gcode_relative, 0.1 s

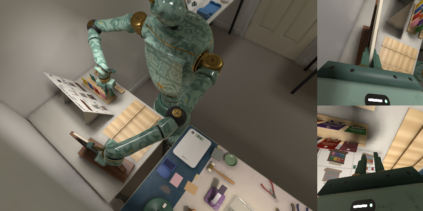R 392 -246 120, 16 10 -98, -46 89 2, 22. L 670 97 275, 14 -58 -81, -97 -23 0, 8. Base. Camera 668 477 1156, -36 -34 -87, -68 73 0

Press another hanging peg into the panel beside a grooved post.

T1 G91 G1 X-13.1 Y-17.9 Z-1.1 A-1.5 B3.3 C-0.8 S21.6
T2 G91 G1 X0.0 Y0.0 Z0.0 A0.0 B0.0 C0.0 S0.0
